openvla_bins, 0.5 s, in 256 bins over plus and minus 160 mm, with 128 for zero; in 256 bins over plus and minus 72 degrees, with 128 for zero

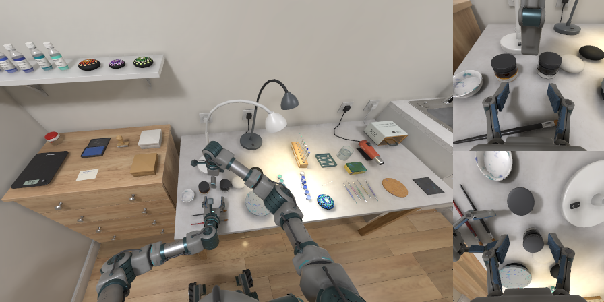R -58 143 870, -1 65 76, 9 -75 65, 72. L -62 242 862, 1 -42 91, 100 2 -1, 72. Camera 848, 0 -66 -75

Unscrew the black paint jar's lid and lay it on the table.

160 125 130 128 140 142 191 147 108 146 131 152 153 190
